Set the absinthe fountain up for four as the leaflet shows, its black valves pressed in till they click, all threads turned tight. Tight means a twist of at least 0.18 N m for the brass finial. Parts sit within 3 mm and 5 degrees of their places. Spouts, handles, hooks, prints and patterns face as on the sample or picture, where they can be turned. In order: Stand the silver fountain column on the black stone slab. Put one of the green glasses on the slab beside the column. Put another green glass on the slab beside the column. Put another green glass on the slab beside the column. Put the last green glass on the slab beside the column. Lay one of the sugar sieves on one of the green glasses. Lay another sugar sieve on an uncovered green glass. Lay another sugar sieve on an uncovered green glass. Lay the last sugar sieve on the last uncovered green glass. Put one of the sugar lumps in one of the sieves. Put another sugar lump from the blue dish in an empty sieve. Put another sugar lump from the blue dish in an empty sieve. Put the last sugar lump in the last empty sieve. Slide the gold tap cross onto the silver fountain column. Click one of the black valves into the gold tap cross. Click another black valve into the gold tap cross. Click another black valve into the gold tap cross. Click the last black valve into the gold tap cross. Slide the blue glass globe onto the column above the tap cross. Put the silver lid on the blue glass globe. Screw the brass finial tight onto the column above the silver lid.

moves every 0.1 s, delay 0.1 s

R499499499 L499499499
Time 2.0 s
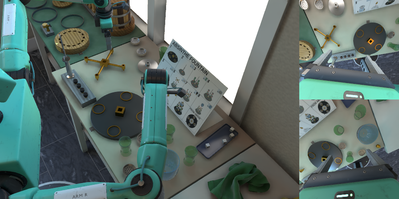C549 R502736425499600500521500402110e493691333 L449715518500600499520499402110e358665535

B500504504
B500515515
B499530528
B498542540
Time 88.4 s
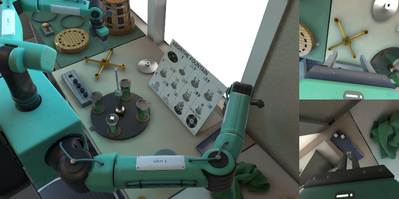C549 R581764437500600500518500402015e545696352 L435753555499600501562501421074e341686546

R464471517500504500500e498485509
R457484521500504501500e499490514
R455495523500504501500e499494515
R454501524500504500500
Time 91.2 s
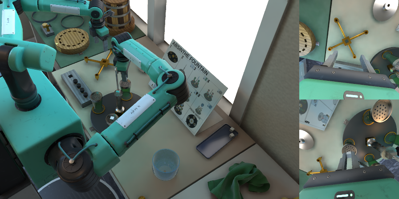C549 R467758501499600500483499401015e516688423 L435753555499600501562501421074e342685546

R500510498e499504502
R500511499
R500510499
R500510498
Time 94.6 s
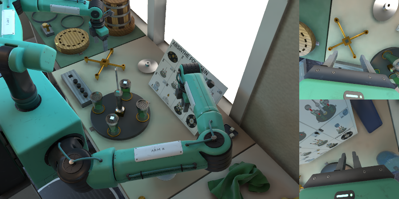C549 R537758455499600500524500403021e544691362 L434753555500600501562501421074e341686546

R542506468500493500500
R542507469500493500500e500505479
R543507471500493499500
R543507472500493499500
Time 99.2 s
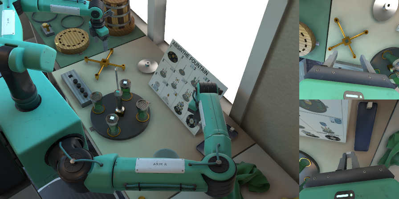C549 R547766441500600500582500443015e545696349 L435753555499600501562501421074e341686546

R454490520500490500500e500493525
R454490520500490501500e499492527
R453490520500490501500e498493530
R454490521500490500500e496492534
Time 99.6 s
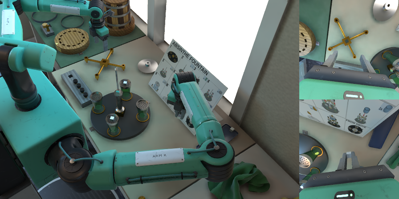C549 R527762450500600500590500456015e544693360 L435753555499600501562501421074e341686546

R455489522500489500500
R454490522500489501500
R455491521500490501500
R457493520501493500500
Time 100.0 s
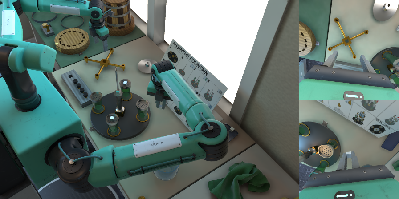C549 R506757460499600499596500471015e542690375 L434753555499600501562501421074e341686546

R462496518501495500500
R473503513
R485510507
R494508502
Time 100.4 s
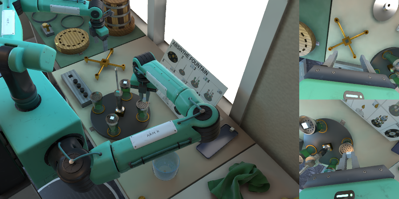C549 R491756467500600500598500479015e538689389 L434753555499600501562501421074e341686546

Re499500503
hold
hold
hold
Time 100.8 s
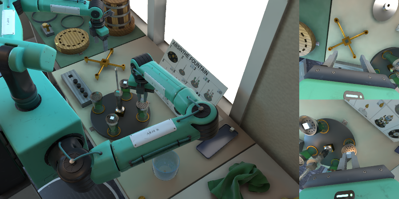C549 R489759469499600500598501479015e537690390 L435753555499600501562501421074e341686546

hold
R501500498
hold
hold
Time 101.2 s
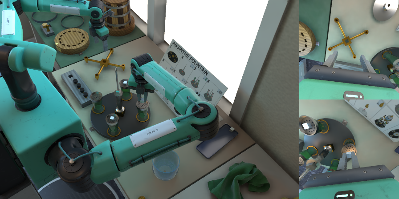C549 R489759469499600500598501479015e537690390 L434754555499600501562501421074e341686546

hold
R500505499
R500510499
R500511498
R500510498
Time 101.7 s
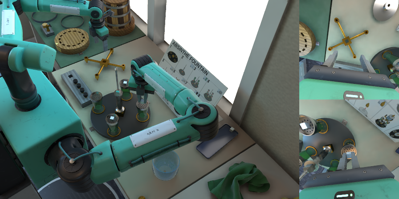C549 R489760469499600500598501479015e537691390 L434753555500600501562501421074e341686546

R500509499
R499508499
hold
hold
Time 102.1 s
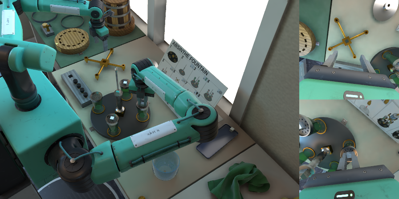C549 R489766469499600500598501479015e538694391 L434753555499600501562501421074e341686546

hold
R500500499500500500506
hold
hold
hold
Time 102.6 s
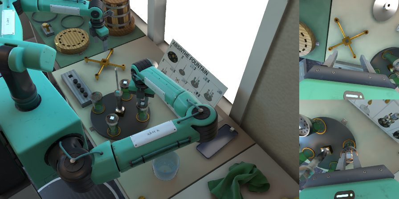C549 R489766469499600500598501479021e538694391 L434753555499600501562501421074e341686546

R501494498
R502484497
R510481493502502499500
R522484485503504498500
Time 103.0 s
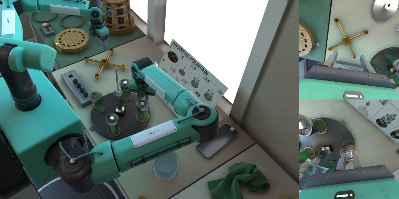C549 R490762468499600500598501479021e538693390 L434754555499600501562501421074e341686546

R534492478503506498500e509494465
R542499474503507498500
R545505473504507498500
R546507472504507498500
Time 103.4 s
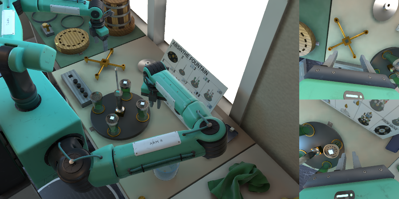C549 R506760459503600505595499470021e542690375 L435753555499600501562501421074e341686546

R546508472504507498500
R546508474504506498500
R547509475504506498500e500507463
R548510477504507497500e499507466
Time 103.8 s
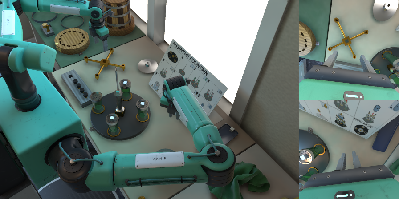C549 R526764448506599511592499460021e545695355 L434753555500600501562501421074e341686546

R549512480504507497500e498508473
R549513482503507498500
R550513484504507498500
R550514487504507497500
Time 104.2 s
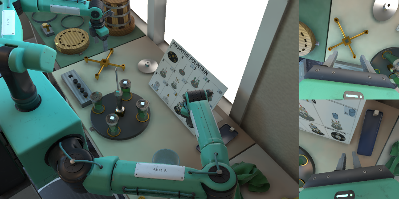C549 R548769440510598515587499451021e544698341 L435753555499600501562501421074e341686546

R550516490504507497500
R550517493504507497500
R550517496504507497500
R551517499504507498500
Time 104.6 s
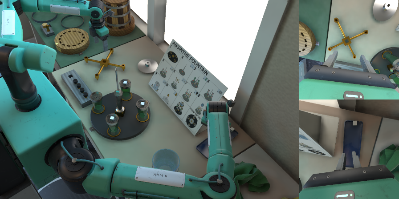C549 R571777437516597520581499442021e543703336 L435753555499600501562501421074e341686546

R550514503504507498500e503509517
R550510509504506497500e504506525
R539499518504506497500e503505528
R519485528503505498500e503500530
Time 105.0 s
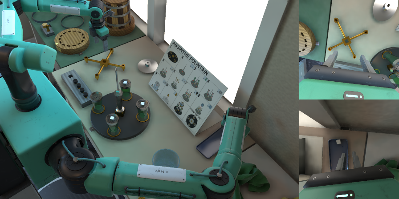C549 R593783439521595523575500434021e544707343 L435753555499600501562501421074e341686546

R504483529502503498500
R497494523
R496502513
hold
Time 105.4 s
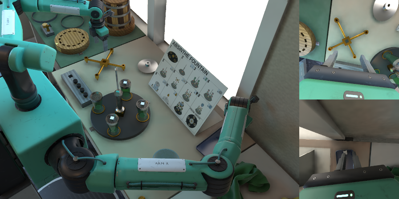C549 R595780450523594524572500431021e545707353 L434753555499600501562501421074e341686546

R499500500
hold
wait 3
R499499500
hold
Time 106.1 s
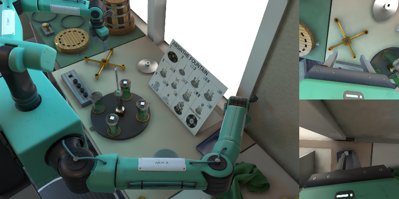C549 R595780451523594525572500431021e545707354 L435753555499600501562501421074e341686546

hold
R499499499
hold
R499500499500500500507
R497505503
R494511507500501500500
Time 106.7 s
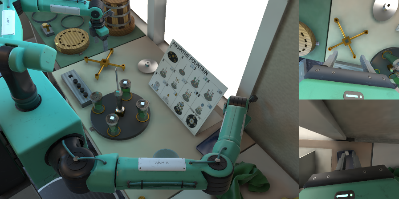C549 R595780451523594524572500431027e545707354 L435753555499600501562501421074e341686546

R495517506
R497521503500501500500
R498518501
R499512499
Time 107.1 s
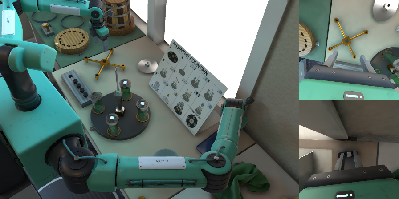C549 R593788454523594524571500430028e545710357 L435753555499600501562501421074e341686546

R500505499
hold
hold
R499499499
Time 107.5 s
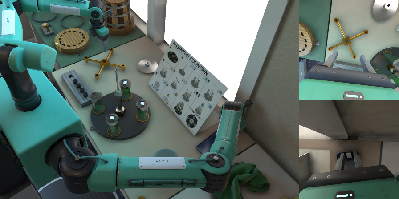C549 R593791454523594524571500430028e545712358 L435753555499600501562501421074e341686546

R499499499500500500485
hold
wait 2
R500497499
R501489496
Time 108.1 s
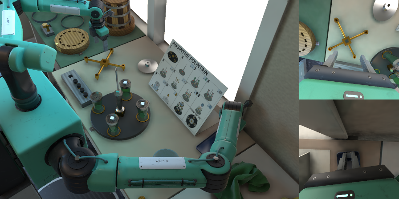C549 R593791454523594524571500430015e545712358 L435753555499600501562501421074e341686546

R504480492500499500500
R510478481500497500500
R510482471500496500500
R491485471501495500500
